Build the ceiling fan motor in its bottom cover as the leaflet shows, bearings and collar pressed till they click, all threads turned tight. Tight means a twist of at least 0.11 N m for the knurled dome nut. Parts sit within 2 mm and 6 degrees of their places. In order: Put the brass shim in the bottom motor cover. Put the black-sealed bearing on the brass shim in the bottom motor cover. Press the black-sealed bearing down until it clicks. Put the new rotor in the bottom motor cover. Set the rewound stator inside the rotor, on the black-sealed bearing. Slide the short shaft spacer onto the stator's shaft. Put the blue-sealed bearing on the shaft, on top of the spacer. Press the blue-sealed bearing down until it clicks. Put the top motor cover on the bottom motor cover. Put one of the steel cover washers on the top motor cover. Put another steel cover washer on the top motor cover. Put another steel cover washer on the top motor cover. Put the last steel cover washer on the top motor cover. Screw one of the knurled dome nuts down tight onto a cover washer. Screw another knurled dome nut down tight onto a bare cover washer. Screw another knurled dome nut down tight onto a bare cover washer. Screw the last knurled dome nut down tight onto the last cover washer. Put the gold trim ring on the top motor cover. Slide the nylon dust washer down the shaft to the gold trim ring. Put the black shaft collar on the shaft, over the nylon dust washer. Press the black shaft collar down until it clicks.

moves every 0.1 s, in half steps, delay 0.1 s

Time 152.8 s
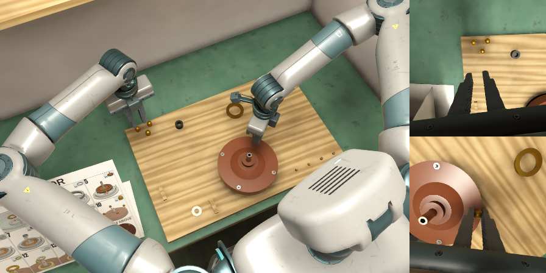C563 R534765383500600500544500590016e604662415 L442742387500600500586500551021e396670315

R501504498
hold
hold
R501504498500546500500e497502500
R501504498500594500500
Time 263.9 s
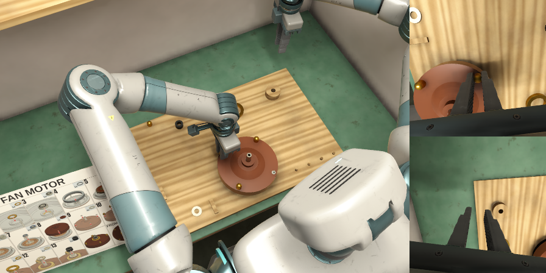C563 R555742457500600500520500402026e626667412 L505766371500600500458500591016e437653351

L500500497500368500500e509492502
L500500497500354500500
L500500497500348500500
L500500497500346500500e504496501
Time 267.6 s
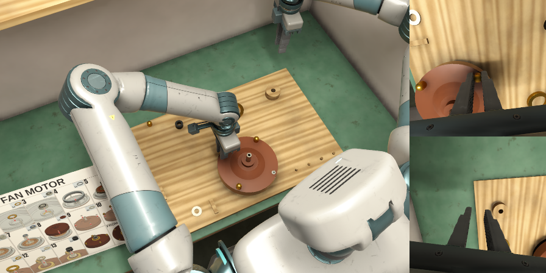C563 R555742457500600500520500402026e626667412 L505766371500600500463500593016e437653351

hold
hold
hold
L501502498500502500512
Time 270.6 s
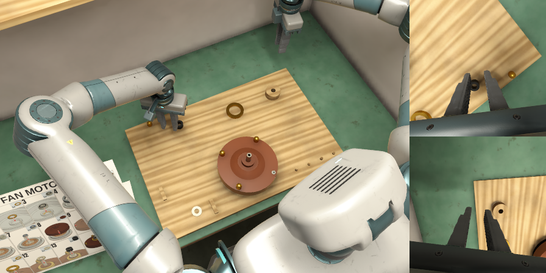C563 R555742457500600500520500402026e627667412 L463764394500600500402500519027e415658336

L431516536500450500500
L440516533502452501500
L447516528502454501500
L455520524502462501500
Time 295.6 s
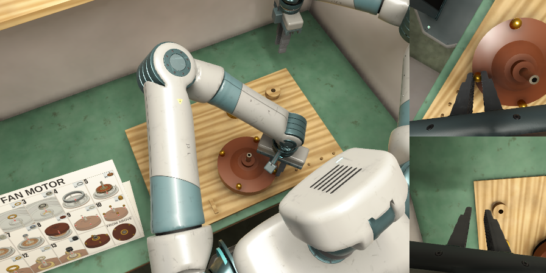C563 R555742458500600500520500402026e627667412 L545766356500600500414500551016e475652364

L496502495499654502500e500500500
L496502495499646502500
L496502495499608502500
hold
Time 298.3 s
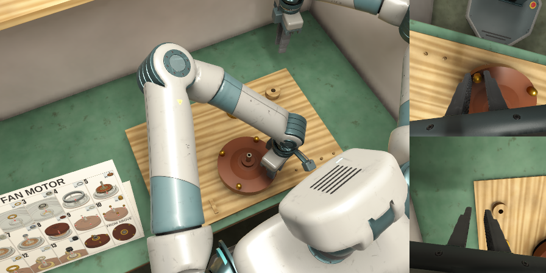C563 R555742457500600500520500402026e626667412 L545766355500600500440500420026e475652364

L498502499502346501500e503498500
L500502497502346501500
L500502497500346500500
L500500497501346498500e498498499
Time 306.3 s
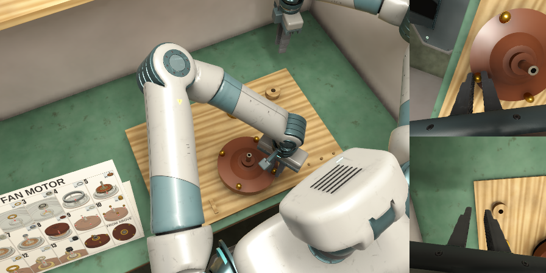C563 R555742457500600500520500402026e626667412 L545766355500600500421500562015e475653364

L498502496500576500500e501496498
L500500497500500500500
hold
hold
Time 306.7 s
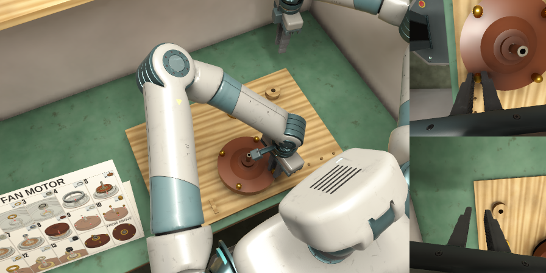C563 R555742457500600500520500402026e626667412 L545766355500600500447500585016e475652364

hold
hold
L500500497500502500500
L500500497500526500500
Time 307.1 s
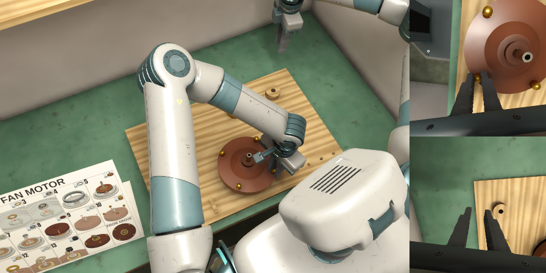C563 R555742457500600500520500402026e626667412 L545766355500600500436500577015e475652364

L500500497500552500500
L500500497500574500500
L500500497500584500500
L500502497500588500500
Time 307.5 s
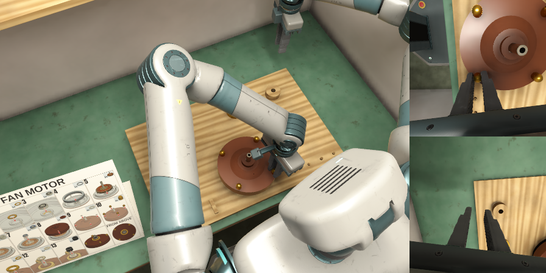C563 R555742457500600500520500402026e626667412 L545766355500600500452500588016e475653364

L500502497500584500500e497496500
L500502497500562500500
hold
hold
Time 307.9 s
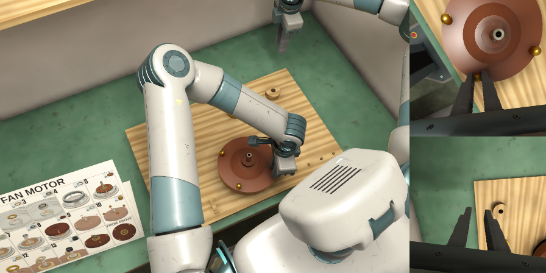C563 R555742457500600500520500402026e626667412 L545766355500600500495500600016e475653364

hold
hold
hold
hold
L497502498501502498512
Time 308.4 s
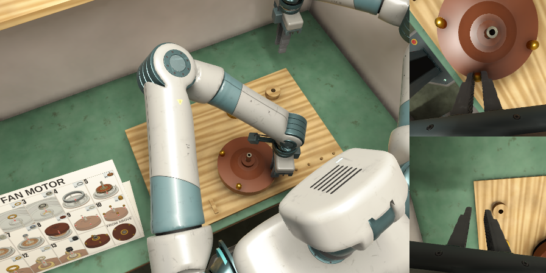C563 R555742457500600500520500402026e626667412 L545766355500600500501500600015e475652364

hold
hold
L500500497500500500500
hold
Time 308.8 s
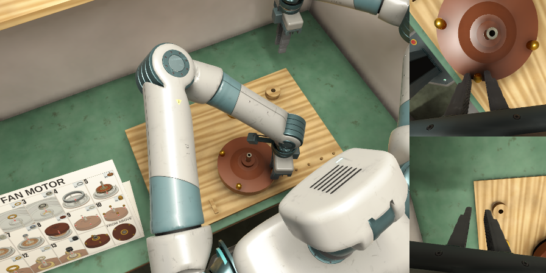C563 R555742457500600500520500402026e626667412 L545766355500600500501500600027e474653364

hold
hold
hold
L498476499500496500500
L497452500500490500500
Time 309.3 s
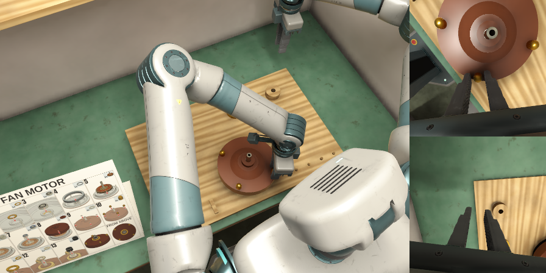C563 R555742457500600500520500402026e626667412 L545766355500600500501500600027e475653364

L494428508500476500500
L488420519500464500540
L482422537500456500540
L476434552500452500540e461456478
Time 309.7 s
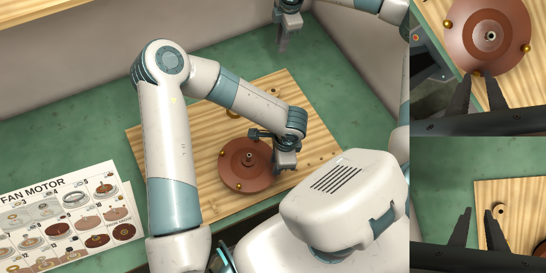C563 R555742457500600500520500402026e626667412 L544757357500600500491500600036e472646362

L469454564500450500500e463470482
L466472575500450500500e467484488
L460490583500448500500e468500493
L459504589500448500500e470512497
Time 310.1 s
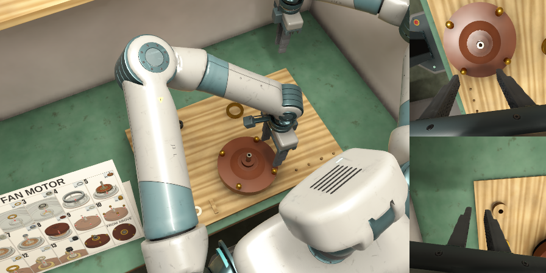C563 R555742457500600500520500402026e626667412 L540748366500600500465500594076e466641359

L459516589500450500500e476522502
L460524587502450501500e482526504
L462532584502450501500e490532507
L462538584502448501500e493536510
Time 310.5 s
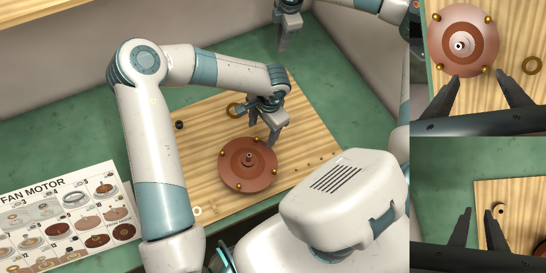C563 R555742457500600500520500402026e626667412 L534749380500600499441501581076e462643359

L462544584503448500500e494540511
L461546586503448500500e499542512
L461548583503448500500e499546512
L462548584502448501500e503550512
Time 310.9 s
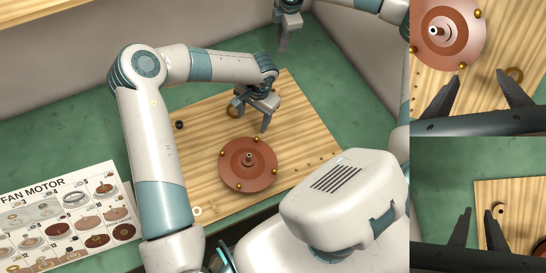C563 R555742457500600500520500402026e627667412 L529755392500600499423500564076e461649360

L463548582502448501500e506550512
L464548581502448501500e513548512
L466546572503450500500e513546512
L469544564503452500500e514542511
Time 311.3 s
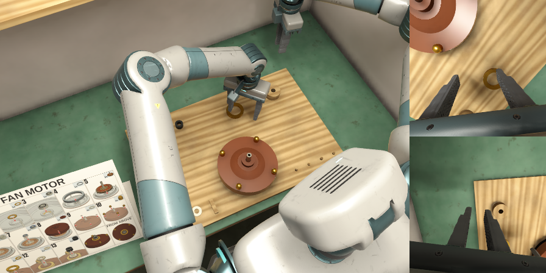C563 R555742457500600500520500402026e627667412 L523762406500600499408500539076e462657362

L474542551503460500500
L481540538502472501500
L488528523502484501500
L494516511
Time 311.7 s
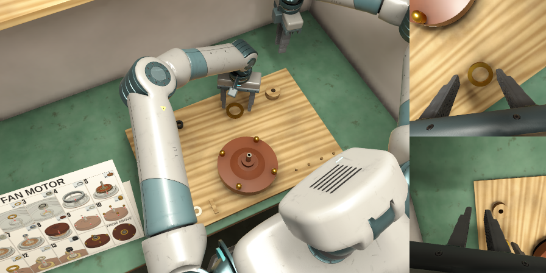C563 R555742457500600500520500402026e627667412 L518770417500600500401500513076e464664364

hold
hold
hold
L500518497
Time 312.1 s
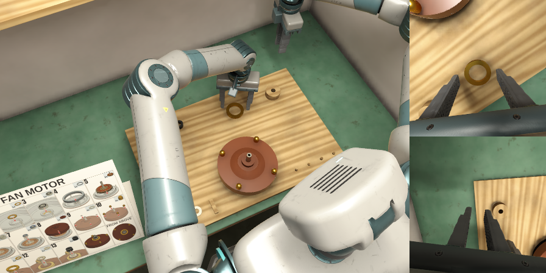C563 R555742457500600500520500402026e627667412 L518772418500600500401500510076e465666364

L498534499
L500544500
L500542500
L500530497
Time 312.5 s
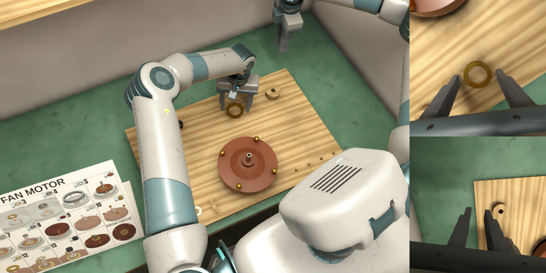C563 R555742457500600500520500402026e627667412 L518776418500600500401500510076e465669365

L500516497501500498500
hold
hold
hold
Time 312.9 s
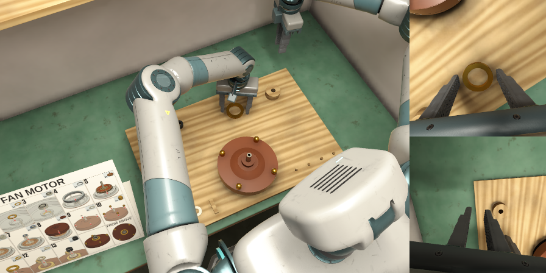C563 R555742457500600500520500402026e627667412 L518779419500600500401500510076e465672365

L500500497500500500460
L500500497500500500460
L500500497500500500460
L498502499500500500490
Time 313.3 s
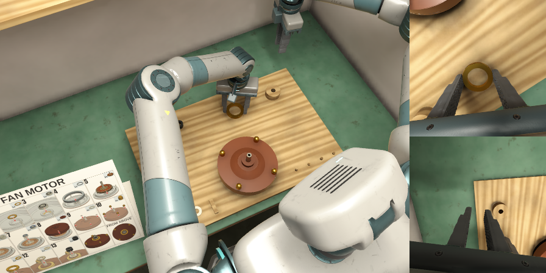C563 R555742457500600500520500402026e627667412 L518779418500600500401500510060e465672365

L499490494500500500490
L500468487500500500490
L504442465
L506422435
L511414406
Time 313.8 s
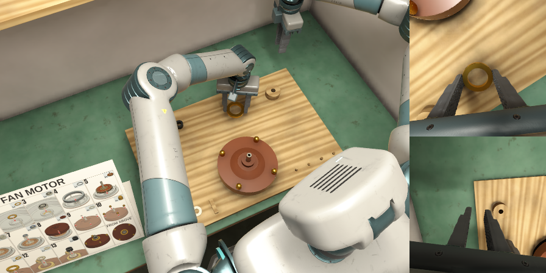C563 R555742458500600500520500402026e627667412 L518776417500600500401500510060e464669364

L515412386e463402472
L515414376e468400469
L517416370e477402468
L517418368e479406464
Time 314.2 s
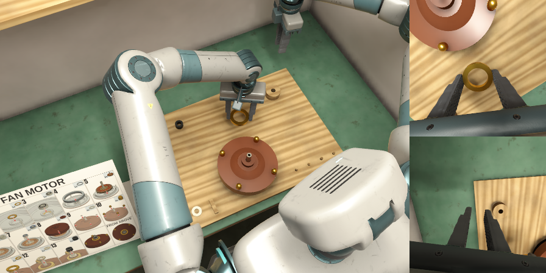C563 R555742457500600500520500402026e627667412 L520760399500600501401500510060e458653360

L517424363e484412465
L517436363e490422467
L519456362e499434472
L516478375e504454481
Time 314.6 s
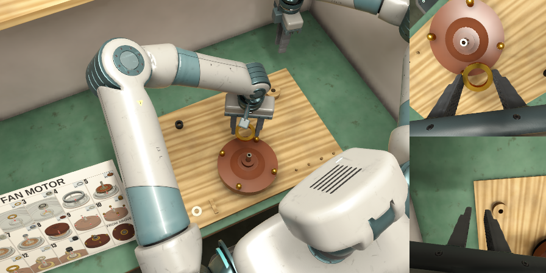C563 R555742457500600500520500402026e626667412 L523749379500600501401500510060e455638355

L511500401e509476492
L509512434e510492500
hold
L502508484
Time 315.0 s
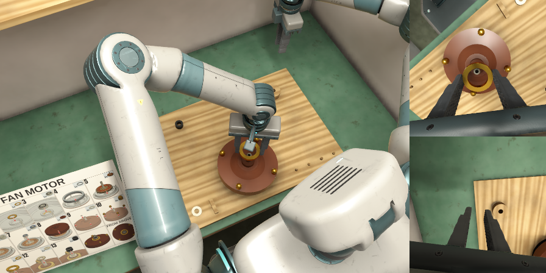C563 R555742457500600500520500402026e626667412 L525748364500600501401500510060e456632352

hold
hold
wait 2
L500522497
L500542497
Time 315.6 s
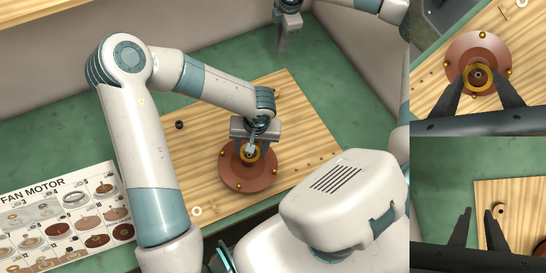C563 R555742457500600500520500402026e626667412 L526748363500600500401500510060e457632352

L498556496
L498556499
L498546496
L500532497
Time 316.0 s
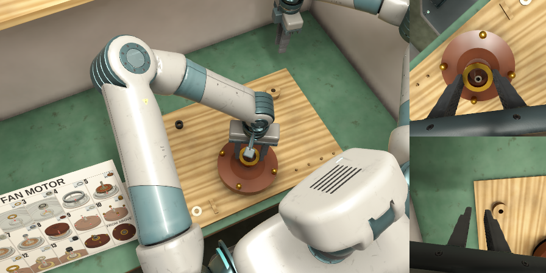C563 R555742457500600500520500402026e626667412 L525754363500600500401500510060e458637355

L500524497e510512507
L500518497
L500514497
hold
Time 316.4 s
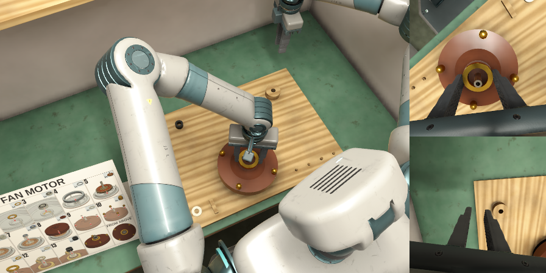C563 R555742457500600500520500402026e626667412 L525760363500600500401500510060e459640357

hold
hold
hold
L498506499
L498512499
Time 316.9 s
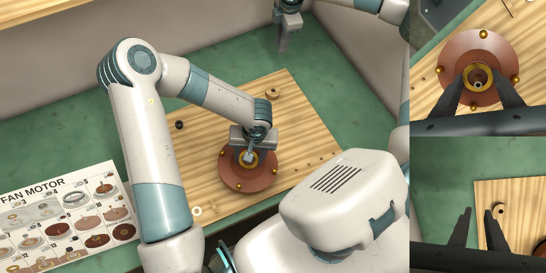C563 R555742457500600500520500402026e626667412 L525761363500600500401500510060e459641357

L498516499
L498516499
L498512499
hold
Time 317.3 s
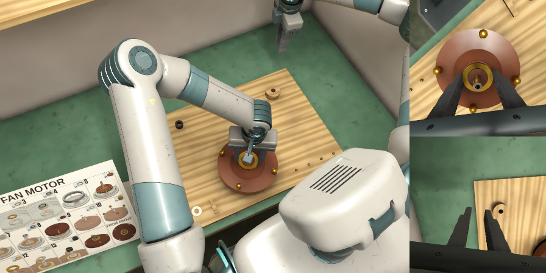C563 R555742457500600500520500402026e626667412 L525763363500600500401500510060e460642357

hold
L500504497500500500512
hold
hold
hold
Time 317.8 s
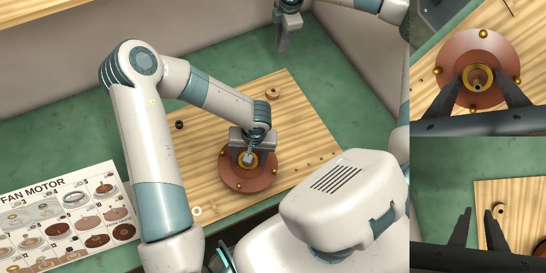C563 R555742457500600500520500402026e626667412 L525763363500600500401500510072e460643358

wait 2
L498476499
R498500493500498500517 L497448498500498500500
R488504476500492500500 L492420497500494500500
R476506452500484500500 L485408494500486500500e472432461
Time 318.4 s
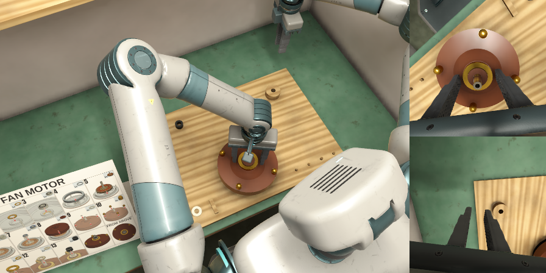C563 R555742457500600500520500402026e626667412 L525761363500600500401500510072e459641357

R457512420500474500500 L469418492500476500500
R443516395500464500500 L456436489500466500500
R434518378500458500500 L437454488500458500500
R428520369500454500500 L424462485500454500500
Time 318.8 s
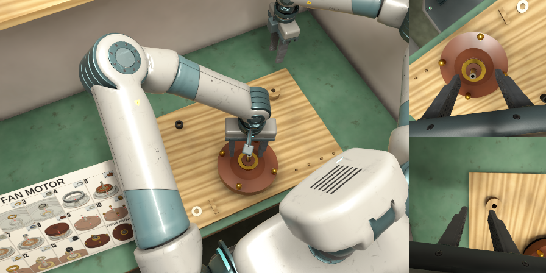C563 R550744448500600500531500405043e626667412 L522747363500600500400500499072e454631350

R428520366500452500500 L412464484500450500500e426462442
R427522363499452502500 L404466481500448500500e424464435
R430522363497452500500e443502512 L402466481499448502500e423464430
R429522364497454500500e433502512 L400466480499448502500e421470426
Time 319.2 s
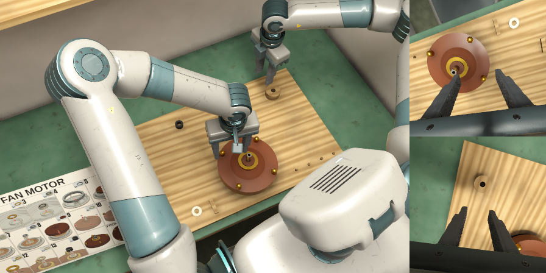C563 R539747428500600501554501416043e621668413 L509741361501600500404501473072e442625342

R429520364498454499500 L400466480499448502500e422472421
R429520364500452500500 L400466480500448500500e422476417
R429522364500452500500 L400466480500448500500e426478415
R429522364499452502500 L402466481500448500500e426484412
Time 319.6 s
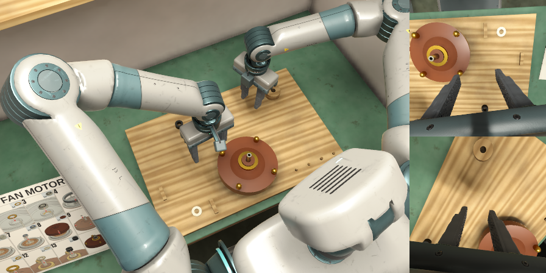C563 R527750407501600500574500432043e610668415 L493736358500600500415500447072e429620329

R429522364497454500500 L402466481499448502500e415506414
R429522364497454500500 L400466483499448502500e414516411
R429522364499452502500 L400466480499448502500e415524409
R428522366499452502500 L399466482499448502500e417532408
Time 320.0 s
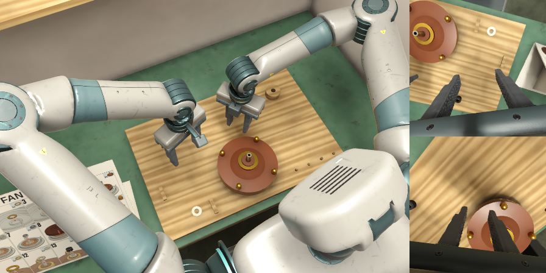C563 R518753388500600500587500451043e593670416 L479731356501600500431501428072e416619315

R431522366500452500500 L402466481500448503500e427530408
R432526367500452500500 L406468482502448501500e431536411
R432534367500452500500 L415474484500448500500e442538421
R433540370499452502500 L425480486500450500500e453532432
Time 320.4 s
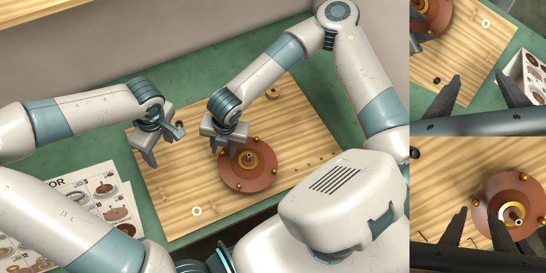C563 R506756368500600500597500475043e571673413 L463725353500600500454500411072e404624300

R431544371499454502500 L438490489499460502500e466526449
R435548374499454502500 L450498490499470502500e473528462
R440550380500452500500 L469502492e481524478
R446550392500452500500 L484504495
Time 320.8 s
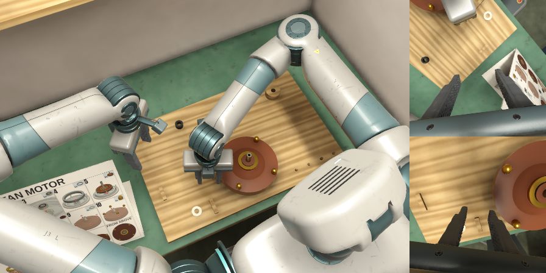C563 R494763345500600500600500504043e549678405 L450722351501600500480500402072e397629290

R456546415499462502500
R470540440499474502500
R485528464
R493516482
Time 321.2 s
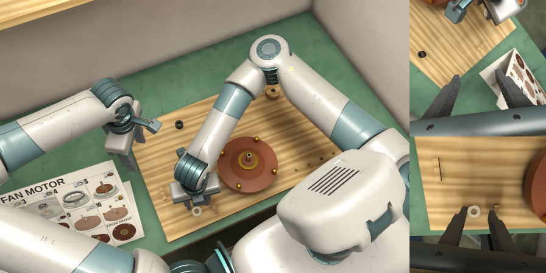C563 R486771330501600500597499526043e535684396 L448723351501600500483500401072e395631289

hold
hold
hold
hold
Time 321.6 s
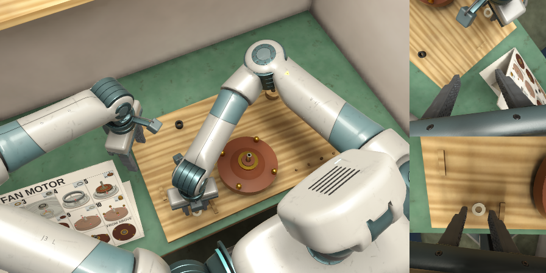C563 R485773328500600500596500528043e533686395 L448723351500600500483500401072e395631289

hold
hold
R504500501 L506500499
hold
hold
R503502500
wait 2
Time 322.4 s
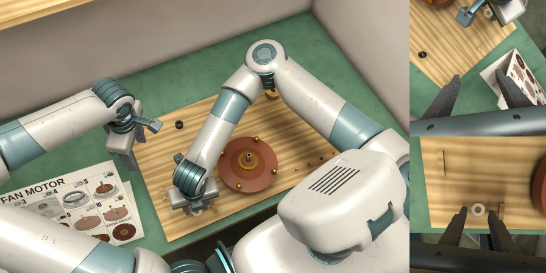C563 R485773328500600500596500528043e533686395 L448722351500600500483500401072e396631289

R503518500
R504532498
R504542498
R504540498
R503528500
